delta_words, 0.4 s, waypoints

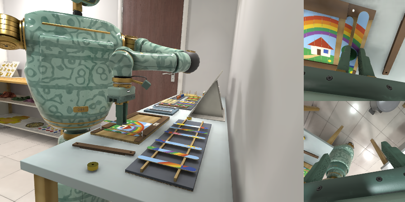R -420 -84 245, 0 100 0, -88 0 -48, 110. L -97 177 616, 1 100 0, -37 0 -93, 17. Base. Camera 240, 1 16 99, 100 -5 0

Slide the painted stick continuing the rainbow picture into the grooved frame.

R right 0 L left 22 down 37 near 15 tipaway 0 close 5 B500500500
